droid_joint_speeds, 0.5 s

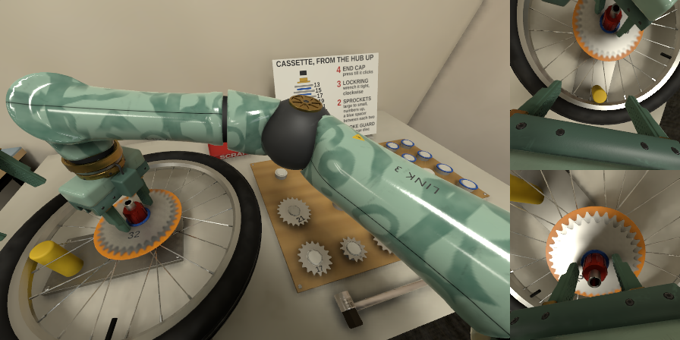R joints 109 -17 -85 64 131 -116 59, 473 157 125, -1 2 -100, 87 -50 -1, 54. L joints 139 68 -110 108 151 -104 -17, 475 305 196, 1 -30 -95, -100 -2 0, 102. Torso joints 208. Base. Head -14 43. Camera 206 -20 440, 71 -18 -68, -25 -97 0

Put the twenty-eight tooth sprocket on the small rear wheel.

[0.18, 0.26, 0.16, 0.11, 0.25, -0.21, -0.12, 0.46, -0.10, -0.45, 0.00, -0.14, -0.08, 0.33, 0.06, 0.10, 0.001, 0.000, 0.000, 0.000, 0.00, 0.00]
